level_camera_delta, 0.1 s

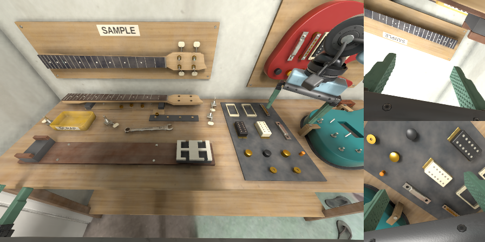R 349 277 308, 0 100 -1, -80 0 60, 110. L -440 362 97, 9 -17 98, -99 8 11, 80. Base. Camera 1294, 0 72 69, 100 0 0

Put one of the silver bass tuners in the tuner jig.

R500500500 L472467545497495493500 B500500500
